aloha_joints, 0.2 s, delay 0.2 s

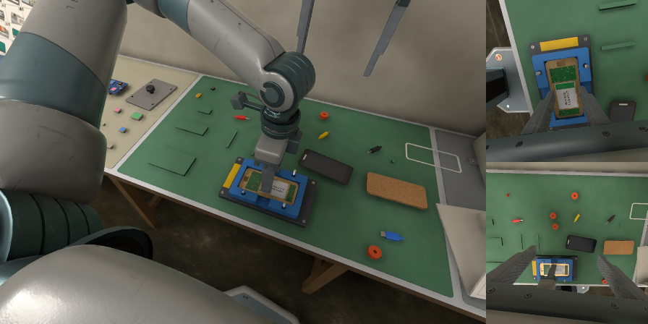R joints 115 1 -91 72 114 -97 72, 596 92 279, 0 0 -100, 0 -100 0, 128. L joints 111 33 -113 135 94 -69 15, 420 128 56, 0 0 -100, 99 12 0, 51. Torso joints 576. Base. Camera 122 38 512, 54 30 -79, 48 -88 0
[1.936, 0.570, -1.977, 2.359, 1.641, -1.213, 0.269, 0.40, 2.003, 0.022, -1.596, 1.261, 1.985, -1.686, 1.259, 1.00, 0.576, 0.000, 0.000, 0.000]

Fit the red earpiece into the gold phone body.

[1.972, 0.694, -1.984, 2.189, 1.737, -1.275, -0.139, 0.18, 2.001, 0.022, -1.597, 1.262, 1.984, -1.684, 1.259, 1.00, 0.577, 0.000, 0.000, 0.000]
